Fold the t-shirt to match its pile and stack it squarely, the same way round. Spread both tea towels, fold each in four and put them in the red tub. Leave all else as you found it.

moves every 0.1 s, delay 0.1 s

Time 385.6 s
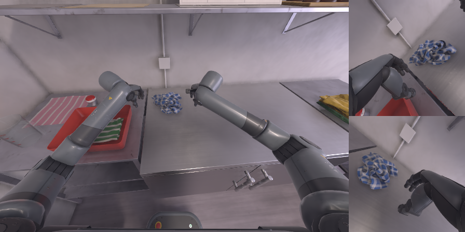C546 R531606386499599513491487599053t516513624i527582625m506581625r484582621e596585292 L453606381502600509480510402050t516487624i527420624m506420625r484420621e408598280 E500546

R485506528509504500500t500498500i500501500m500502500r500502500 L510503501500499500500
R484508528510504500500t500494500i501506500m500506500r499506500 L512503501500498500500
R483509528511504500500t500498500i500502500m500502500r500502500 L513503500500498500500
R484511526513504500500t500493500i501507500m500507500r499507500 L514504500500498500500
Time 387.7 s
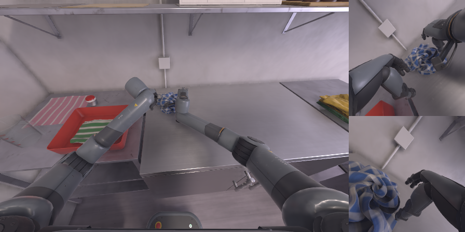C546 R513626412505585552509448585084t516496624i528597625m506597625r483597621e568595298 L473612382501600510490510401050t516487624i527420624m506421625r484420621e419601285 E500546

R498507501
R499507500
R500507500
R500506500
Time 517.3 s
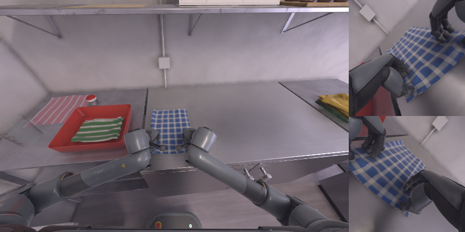C546 R520636331500600499481501598033t517521624i526571625m506571624r485569621e594615257 L478636329500600499489499401034t517480624i526428625m506431624r485431621e396601261 E500546

R501504502t500505500i500495500m500495500r500495500 L499504502t500494500i500505500m500505500r500505500
Rt500505500m500496500r500495500 Lt500494500i499506500m500505500r500505500
R501504502t500505500i500495500m500495500r500495500 L498504502t500494500i499506500m500505500r500505500
Rt500505500i500495500m500496500r500495500 Lt500494500i499506500m500505500r500505500
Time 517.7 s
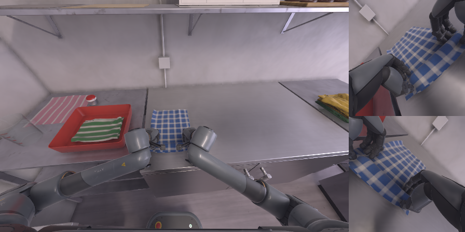C546 R520636332500600499481501598024t516526624i525567625m506565624r486563621e594615257 L478636330500600498488499401024t517475624i525432625m506437625r486437621e396601261 E500546

R501504502t500506500i500495500m500496500r500495500 L498504502t500493499i499507499m500505500r500505500
Rt501506500i500495500m500495500r500495500 Lt500493499i499508499m500505500r500505500
R501504502t501506500i499495500r500495500 L499505502t500494500i499507500m500506500r500505500
Rt501506500i499494500m500495500r500495500 Lt500496500i499506500m500506500r500505500
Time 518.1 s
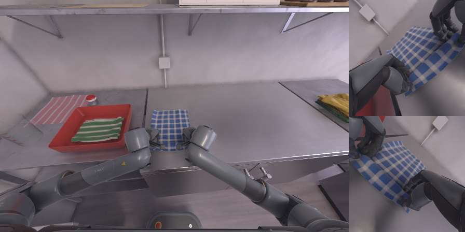C546 R520636332500600499481501598015t516531624i525562625m506561624r486558621e594615257 L478636330500600498488498401013t517469623i525438625m506441625r487443621e396601261 E500546

Rt500507499i499494499m500495500r500495500 Lt500496500i499507499m500506499r500505500
Rt500508499i499493499m500495500r500495500 Lt500500499i499509499m500507499r500505500
R501505501t500508499i499493499m500495500r500494500 Li500505499m500506499r500505500
Rt500502500m500494500 Lt500497499m500504499
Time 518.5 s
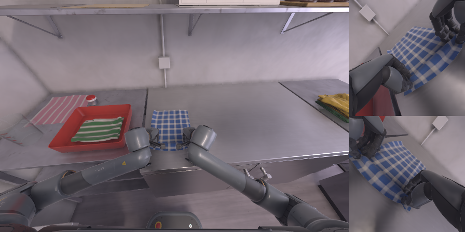C546 R519636332500600498481501598005t517535624i524556625m506556625r487551621e594615258 L478636331500600499488499401006t517468624i524443626m506448625r487449621e397601262 E500546

Rt500502499i499493499m500494499 Lt501482495i499510495m500503497
Ri499493499m500498499 Lt503470489i499517492m500506495
Rt501506499m500498499 Lt504464484i498521490m500509494
Rt502520494i499491496m500495498
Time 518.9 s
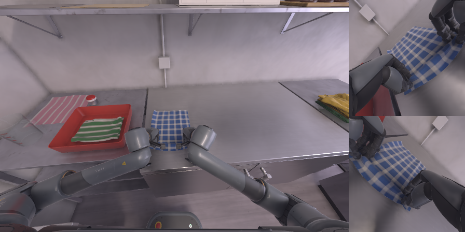C546 R519636332500600499481501598003t516533625i524553626m506552625r487547621e594615258 L478636331500600498488499401002t517464623i524444625m506448624r487452621e397601262 E500546

Rt504532487i499484492m500491496
Rt505540481i498479489m500488494 L498504501
hold
Rt505538481
R501502502 L498502502i498521490
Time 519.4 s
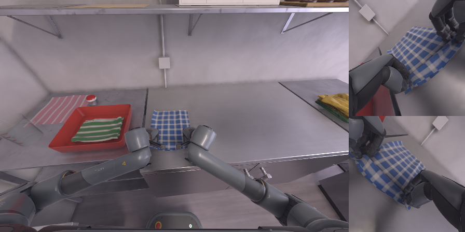C546 R519636332500600499481501598000t516536624i524553625m506553625r487547621e594615258 L478636331500600498488498401000t517463623i524445625m506447625r487452621e397601262 E500546

R501498504 L498498504
R501493506 L499493506t504469485
R501488506 L499487507m500512494
R501484506 L499484506
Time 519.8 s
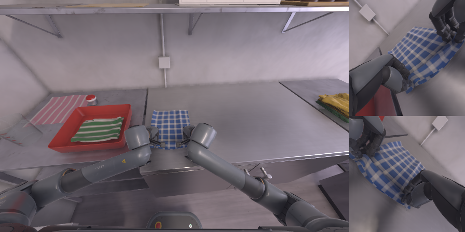C546 R519634333500600498481502598000t516536624i524553625m506553625r487548621e593615258 L478634331500600498488498401000t517462622i524445625m506447625r487452621e397600262 E500546

R501483506 L499484506
R501485506 L499486506
R501488505 L499488505500499500500
R500491504 L499491504
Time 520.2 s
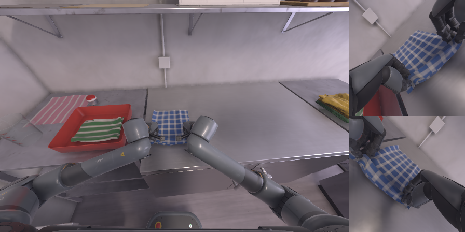C546 R520628336500600498481502598000t516536624i524553625m506553625r487548621e592614263 L478628334500600498488498401000t517462622i524445625m506447625r487452621e397599265 E500546

R500495502
hold
hold
hold
R501496503 L499495504
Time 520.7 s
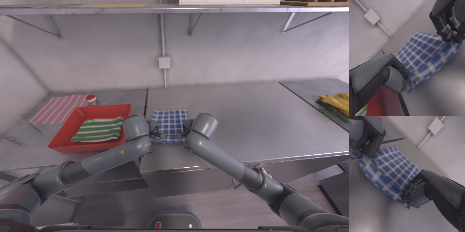C546 R519626336500600498481502598000t516536624i524553625m506553625r487548621e591614264 L478626335500600498489498401000t517462622i524445625m506447625r487452621e398599267 E500546

R501491507 L498491508
R500488510 L498489511
R500488512 L499488512
R501488514 L499487514
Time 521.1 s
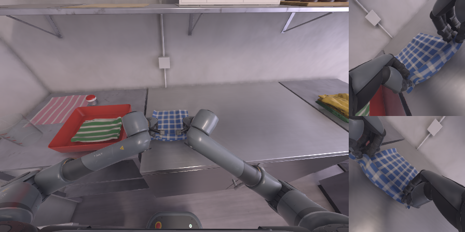C546 R519623339500600498481502598000t516536624i524553625m506553625r487548621e590613267 L478623337500600498489498401000t517462622i524445625m506447625r487452621e398598269 E500546

R500487516 L498487516
R500487519 L498487519e503491514
R500488522 L498487521
R501489524 L498489524
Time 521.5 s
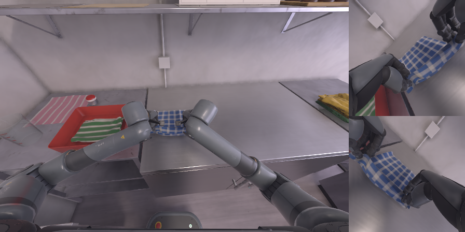C546 R519618346500600498481502598000t516536624i524553625m506553625r487548621e587611274 L478618344500600498489498401000t517462622i524445625m506446625r487452621e400595274 E500546

R501492525 L499492525500499500500
R501498526500499500500 L498498525
R501503527 L498504526
R501508526 L498508525
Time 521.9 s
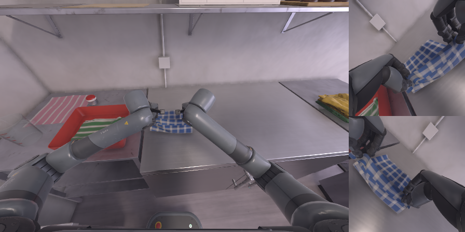C546 R519615355500600498481502598000t516536624i524553625m506553625r487548621e584607280 L477614353500600497489497401000t517462622i524445625m506446625r487452621e403593280 E500546

R501511525 L498511524
R501512523 L498513523
R501513521e498495507 L497513521
R501514519 L497513519
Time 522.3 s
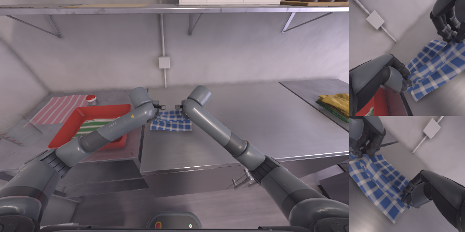C546 R518619367500600497480503598000t516536624i524553625m506553625r487548621e582605284 L477619365500600497489497401000t517462622i524445625m506446625r487452621e407593284 E500546

R501514517 L498514517
R501514514 L497514514501499501500
R501512512 L497512511
R501507507 L498507507
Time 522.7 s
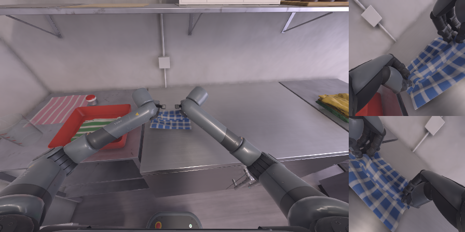C546 R518625374500600497480503598000t516536624i524553625m506553625r487548621e580604286 L477625372500600497490497401000t517462622i524445625m506446625r487452621e410594286 E500546

hold
hold
hold
hold
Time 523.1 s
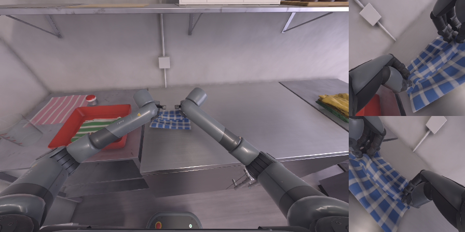C546 R518627376500600498480502598000t516536624i524553625m506553625r487548621e579604287 L477627374500600498490498401000t517462622i524445625m506446625r487452621e411594286 E500546

R502502504 L498502503500500500500
R502504507 L498504506
R501506510 L498506509i498521490
R501506511 L497507510
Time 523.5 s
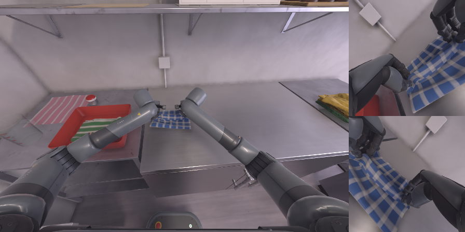C546 R518628377500600498480502598000t516536624i524553625m506553625r487548621e579603287 L477627375500600498490498401000t517462622i524445625m506446625r487452621e411594287 E500546

R501507512 L497507511
R501507511 L498506511
R501506510 L498506509
R501504508 L498505507
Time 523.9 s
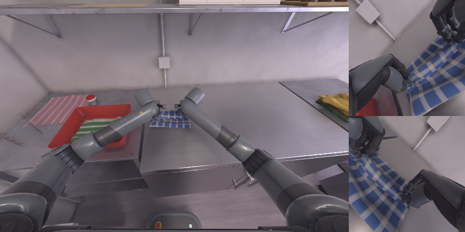C546 R517631382500600497480502598000t516536624i524553625m506553625r487548621e577602289 L477630380500600498490498401000t517462623i524445625m506446625r487452621e414594288 E500546

R501502505
L498500502
hold
L498500500
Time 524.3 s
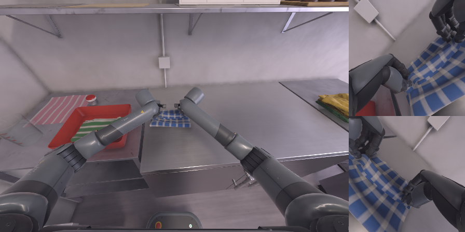C546 R517632384500600498480502598000t516536624i524553625m506553625r487548621e575602290 L477632382500600498490498401000t517462623i524445625m506447625r487452621e415594289 E500546

hold
L498500501
R501501503 L498500503
R501501506 L498500504
R501501508 L498500505
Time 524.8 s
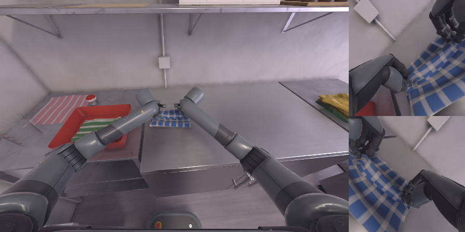C546 R517632385500600498480502598000t516536624i524553625m506553625r487548621e575601291 L476632382500600498490498401000t517462623i524445625m506447625r487452621e415594289 E500546

R501501508t505537482i498479490 L498501505
Rt504527488i499487494m500494496r500505500 L498500504t503479491i499513494m500506496r500495500
Rt501506496i501505499m500506498r499512500 Lt501497498i500498498m500494498r499490500
R502500500t500491499i501514500m500515500r498519500 L498500500t500511501i501488500m500488500r498478502
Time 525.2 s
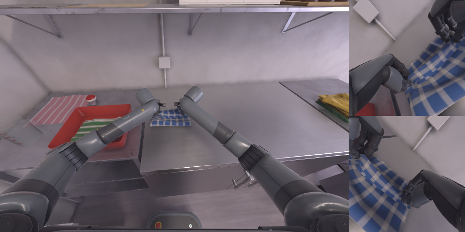C546 R517632387500600498480502598001t517537624i524554625m506554625r487550621e574600292 L476632384500600498490498401000t517462622i524444625m506446625r487450621e416594290 E500546

Rt500486500i502516500m500513499r498517501 Lt500515502i501487500m500486500r499484501
Rt500484501i501512499m500511500r499510500 Lt499515502r499490499
Rt500493501i500504500m500504500 Lt500506501i500496500m500496500
Rm500501500r500501499 Lt500501500r500499499
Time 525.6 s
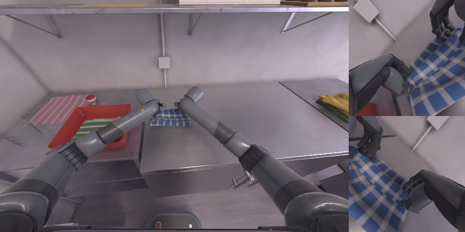C546 R517632387500600498480502598028t517525623i526570624m506569624r486568622e574600292 L476632384500600498490498401027t517475624i525431625m506431625r486432621e416594290 E500546

Rt500501500m500499500
Ri500499500
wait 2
R500494500t500499500i500501500m500501500r500501500 L500494500t500501500i500499500m500499500r500499500
R500488500t500497500i500502500m500503500r500503500 L500488500t500503500i500498500m500497500r500497500e497493503
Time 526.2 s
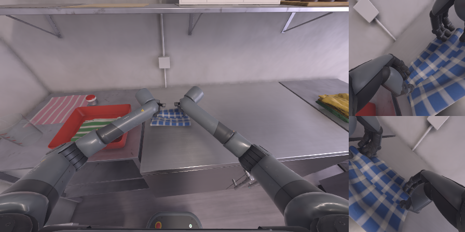C546 R517632387500600498480502598027t517525623i525569625m506568624r485569621e574600292 L476632384500600498490498401027t517475624i525431625m506432625r485432621e416594290 E500546

R500485500 L500485500
R500484500i500502500 L500484500i500498500
R500484500t500498500i500503500m500502500r500502500 L501484500t500503500i500497500m500498500r500497500
R500485500t500498500m500502500r500502500 L500485500t500502500m500498500r500498500
